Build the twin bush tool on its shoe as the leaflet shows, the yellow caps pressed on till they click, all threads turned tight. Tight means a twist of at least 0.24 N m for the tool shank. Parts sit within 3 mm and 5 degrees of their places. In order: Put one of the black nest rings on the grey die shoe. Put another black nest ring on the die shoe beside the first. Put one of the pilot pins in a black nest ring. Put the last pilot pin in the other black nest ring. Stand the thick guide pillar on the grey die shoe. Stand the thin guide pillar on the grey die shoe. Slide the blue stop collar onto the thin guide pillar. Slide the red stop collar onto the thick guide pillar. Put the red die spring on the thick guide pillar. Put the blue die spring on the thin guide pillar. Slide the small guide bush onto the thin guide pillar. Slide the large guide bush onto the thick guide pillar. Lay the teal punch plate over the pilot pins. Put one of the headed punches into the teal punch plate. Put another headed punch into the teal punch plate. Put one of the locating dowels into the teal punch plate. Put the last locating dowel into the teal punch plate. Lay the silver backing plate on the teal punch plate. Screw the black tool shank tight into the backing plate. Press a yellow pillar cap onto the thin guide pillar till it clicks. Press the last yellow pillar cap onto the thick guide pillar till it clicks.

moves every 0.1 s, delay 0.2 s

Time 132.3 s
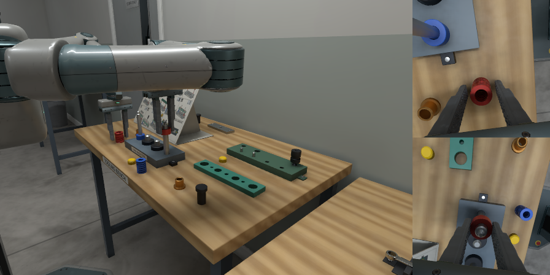C519 R464573470500600500423500437039e507509398 L405595523500600500423500437052e355497584

R500536499 L499499499500500500460
R499525499 L499499499500500500490
R500516499 L500499499500500500490
R499507499 L500499499500500500490
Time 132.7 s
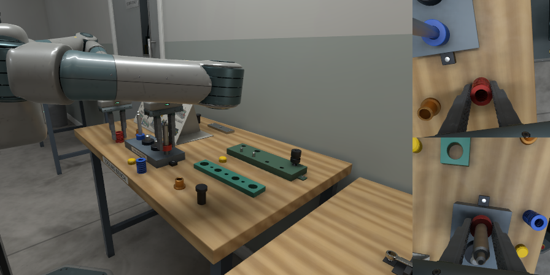C519 R464587470500600500423500437038e507519397 L404595523500600500423500437035e354497584

hold
hold
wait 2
R499500499500500500514
hold
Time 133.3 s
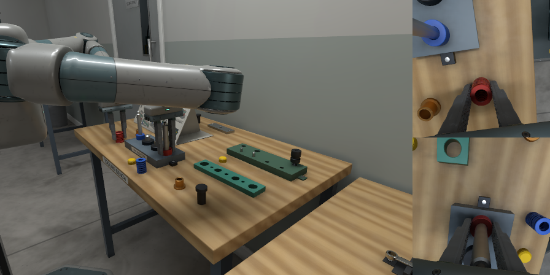C519 R464590470500600500423500437038e507522397 L405595523500600500423500437035e355497584

hold
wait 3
R500493499 L500493499
R500483499 L501483498
R500467499 L506467494e501476497
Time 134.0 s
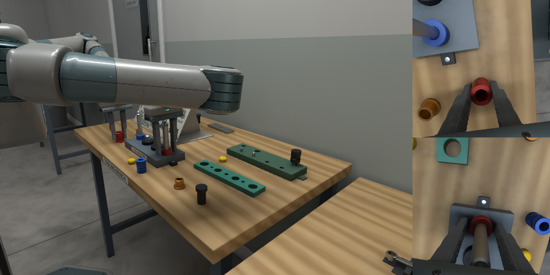C519 R464590470500600500423500437052e507522397 L405595523500600500423500437035e355497584

R500450497 L512453488e510465491
R502438494 L519442482e517458487
R503432491 L522438478e520456484
R508441481 L524437477e520458482
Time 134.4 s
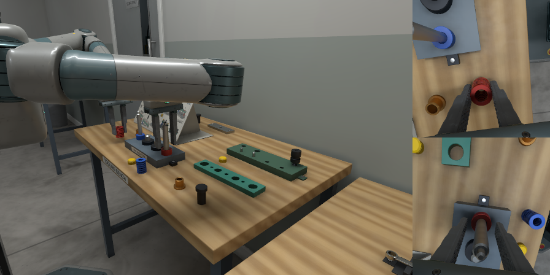C519 R464582470500600500423500437052e507517397 L406586521500600500423500436035e355490583

R515459466 L524438477e519459480
R523480451 L528443474e524463478
R528497442 L534452468e534468474
R530507438500500500490 L542466461e546476470
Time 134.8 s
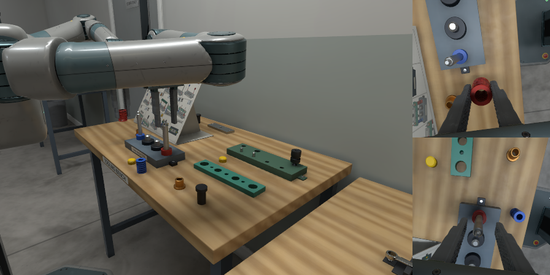C519 R467562465500600500423500437052e508504391 L414566514500600500423500436035e362475577

R530511437 L547480457e555484466
R530512438 L550491454e559492464
R529511438 L551497454e559497461
R528511438 L551499454e557500459
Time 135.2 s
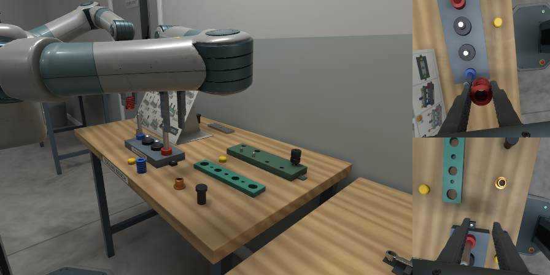C519 R477562445500600501423501437042e507506366 L427552503500600500423500437035e376466567

R528511438 L551500454e553502457
R526510445 L550500454e550505456
R521508455 L550502454e548508455
R514504470 L545504459e542510458
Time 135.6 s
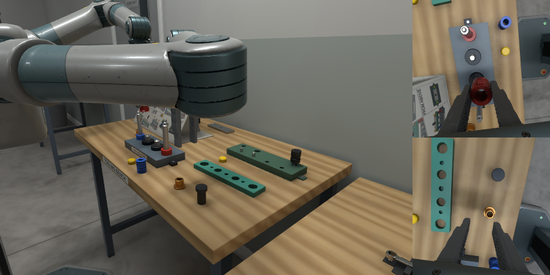C519 R487566424500600501423501437042e499509340 L445552487499600500423499437035e395464552

L537507468e533511466
R501500495 L524507479e522509477
hold
L503500497
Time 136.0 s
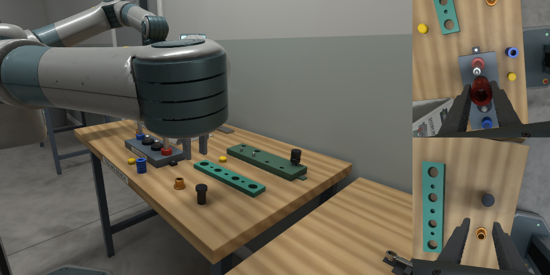C519 R493569411500600501423500437042e492510327 L461553472499600500423499437035e410467538

L499499500
hold
hold
hold
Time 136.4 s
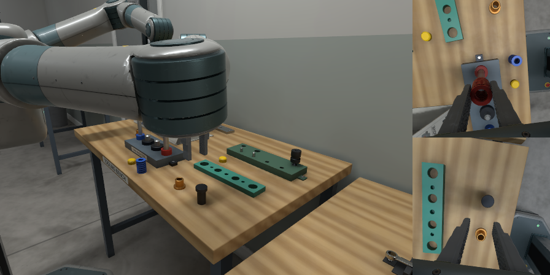C519 R493569411500600500423500437042e492510327 L464555470500600500423500437035e413468535

hold
R498499501 L498499501
R498499502 L497499501
hold
hold
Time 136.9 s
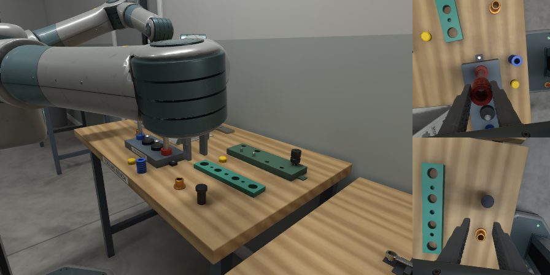C519 R493569411500600500423500437042e492510327 L464555470500600500423500437035e413468535

hold
hold
L499501501
L499504500
L499507500
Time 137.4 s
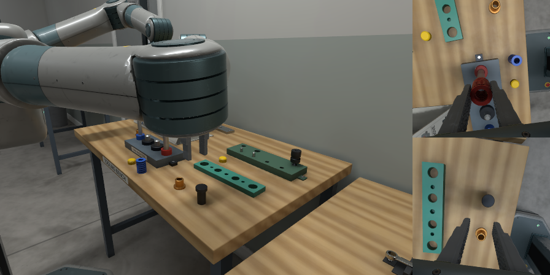C519 R493569411500600500423500437042e493510327 L464555470500600500423500437035e413468535

L499509500
L499513500
L499517500
L498526500
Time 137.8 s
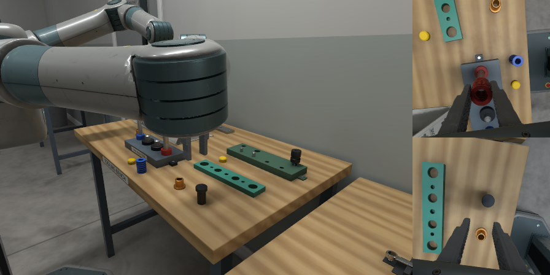C519 R493569412500600500423500437042e493510327 L464558470500600500423500436035e413469535

L498534500e508520500
L498541500e509523500
L499542500e510525499
L499537500e509523499
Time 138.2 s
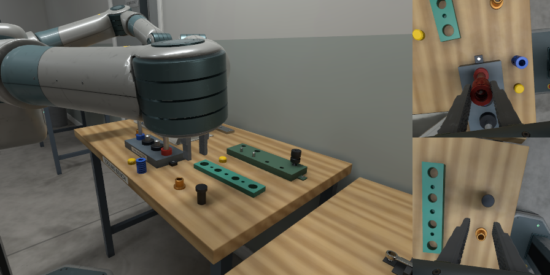C519 R493569411500600500423500437042e493510327 L464567470500600500423500437035e415474535

L499530500e507519499
L498521501
L498513500
L498506500
